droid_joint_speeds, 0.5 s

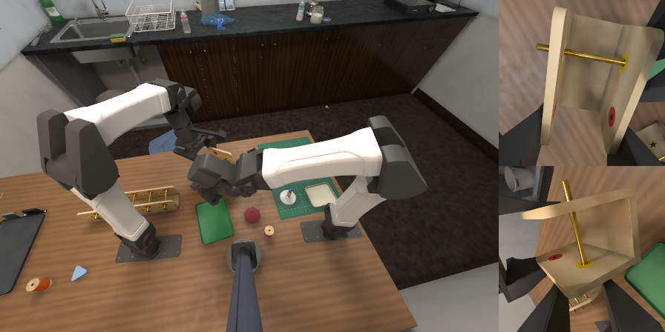R joints 79 1 113 26 113 -71, 239 73 149, 50 50 -71, -41 -58 -70, 34. L joints 27 10 94 77 76 80, 297 88 134, -13 -21 -97, -81 59 -2, 60. Camera -88 -7 634, 57 -6 -82, -10 -100 0

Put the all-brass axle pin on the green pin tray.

[-0.01, -0.02, 0.03, -0.01, -0.04, -0.02, 0.55, 0.00, 0.00, 0.00, 0.00, 0.00, 0.00, 0.34]
